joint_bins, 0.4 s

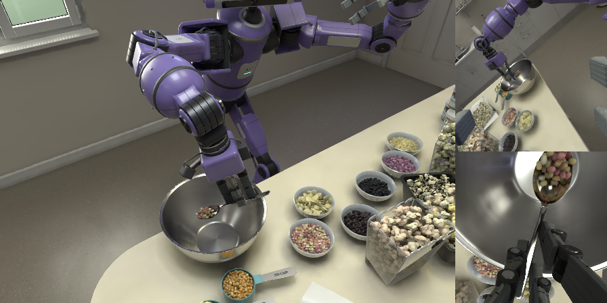R joints 137 87 -116 65 -51 78 112, 667 -440 149, 12 24 -96, -92 40 -2, 9. L joints 88 66 3 100 -49 89 -48, 493 113 437, -4 -92 -38, -89 21 -41, 128. Torso joints 398. Camera 1134 -733 721, -68 39 -62, 54 84 -6

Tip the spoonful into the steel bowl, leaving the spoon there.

101 145 146 119 181 118 90 0 128 128 128 128 128 128 128 255 128
